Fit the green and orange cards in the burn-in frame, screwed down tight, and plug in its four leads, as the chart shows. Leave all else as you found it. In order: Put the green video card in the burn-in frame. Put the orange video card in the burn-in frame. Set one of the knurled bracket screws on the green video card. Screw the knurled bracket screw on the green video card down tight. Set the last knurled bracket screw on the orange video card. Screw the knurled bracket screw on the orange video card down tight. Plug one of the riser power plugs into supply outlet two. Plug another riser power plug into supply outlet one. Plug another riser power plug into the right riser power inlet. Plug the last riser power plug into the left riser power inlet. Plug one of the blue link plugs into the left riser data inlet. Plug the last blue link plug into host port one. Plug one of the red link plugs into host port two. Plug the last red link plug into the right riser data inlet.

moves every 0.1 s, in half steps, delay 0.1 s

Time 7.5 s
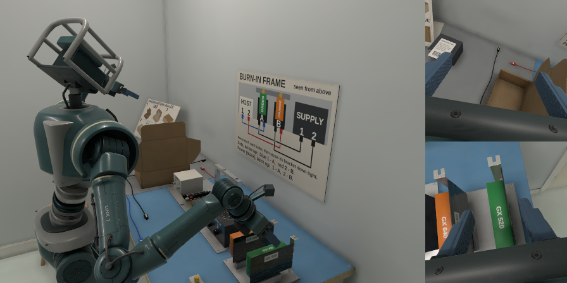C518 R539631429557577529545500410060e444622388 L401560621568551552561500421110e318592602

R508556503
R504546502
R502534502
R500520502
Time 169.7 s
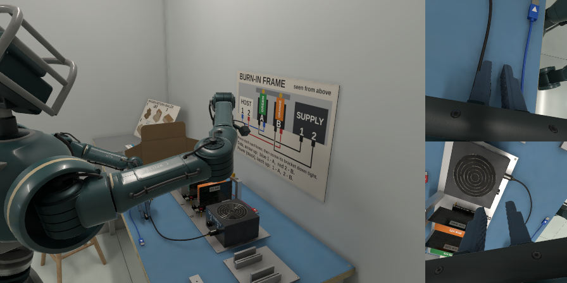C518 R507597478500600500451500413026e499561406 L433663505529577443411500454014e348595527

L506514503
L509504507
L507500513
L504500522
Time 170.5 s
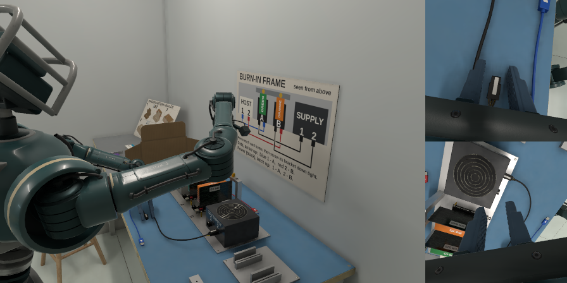C518 R507597478500600500451500413026e499561406 L433666512529577443411500454029e349597527

L488500521
L492500515
hold
hold
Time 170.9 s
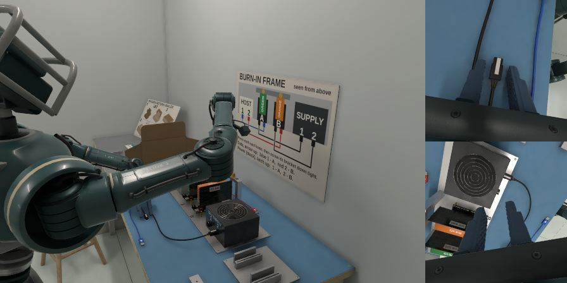C518 R507597478500600500451500413026e499561406 L430666516529576443411500454029e348596527

L500500500500500500471
hold
hold
hold
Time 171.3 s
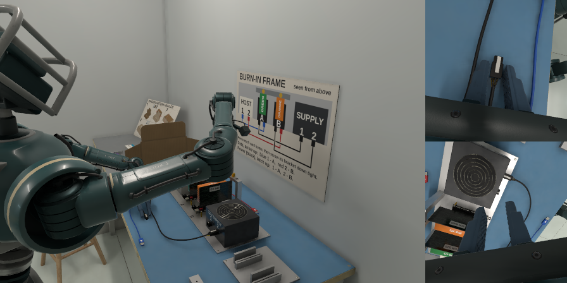C518 R507597478500600500451500413026e499561406 L430666516529576443411500454015e348596527

hold
hold
L498482502
L496460504
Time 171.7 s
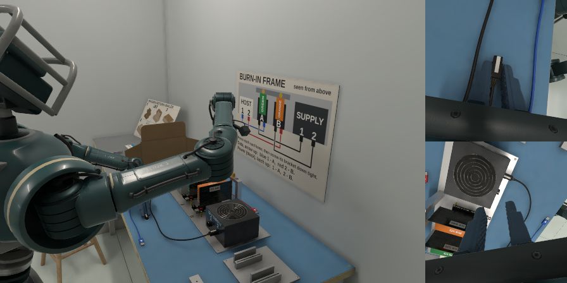C518 R507597478500600500451500413026e499561406 L430665516529576443411500454014e348596527

L497436506
L500426500500498500500
L521442470500490500500e491468507
L541466435500482500500
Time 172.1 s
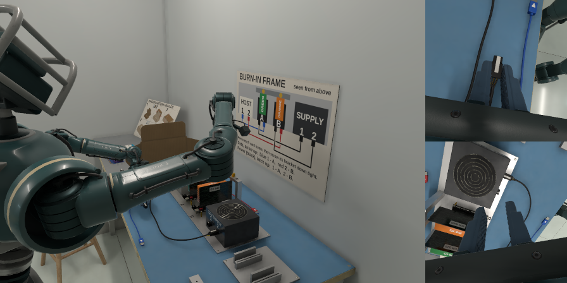C518 R506597478500600500451500413026e499561406 L432651514532576444413500451014e345589529

L553486418498478500500
L559496411498478500500
L559502411500478500500
L559500411500476500500
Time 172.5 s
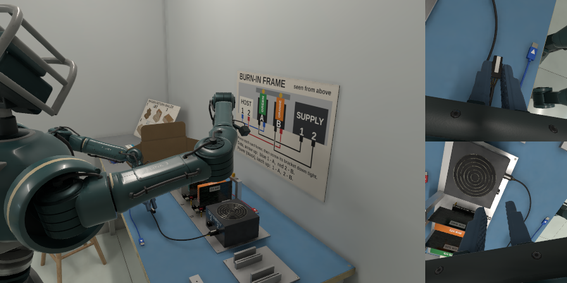C518 R507597478500600500451500413026e499561406 L445649496540576450422500438014e351589529

L559500411498476500500
L559502413498476500500
L559502411500476500500
L557500413500476500500
